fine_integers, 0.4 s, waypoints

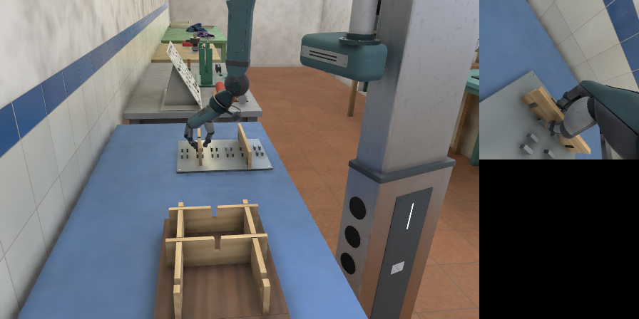R 355 403 48, 23 -8 -97, 32 95 0, 16, tips 15 31 124, 21 62 125, 4 62 125. Base. Camera -728 794 507, 82 -40 -41, -44 -90 2
35465,40273,4759,4738,28647,-576,1578,1475,3092,12386,2115,6163,12537,428,6177,12537,0,0,0

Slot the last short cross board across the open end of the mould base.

35465,40279,4771,4742,28642,-577,0,1480,3814,12468,2118,5366,12552,428,5370,12551,1,0,-3
